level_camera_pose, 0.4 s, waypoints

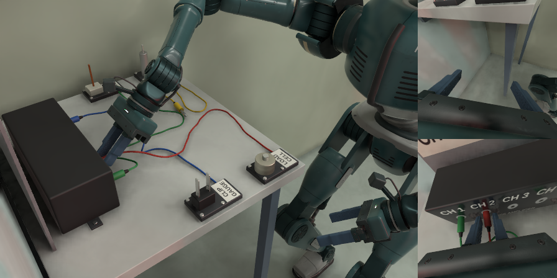R -224 540 616, -59 67 -45, -60 0 80, 23. L 256 677 529, -79 57 21, 48 36 80, 110. Base. Camera 1452, -1 63 78, 100 1 0
R444635404441567455440500580023 L564669382421557521548536580110 B500500500

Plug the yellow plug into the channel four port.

R445631405441567455440500580038
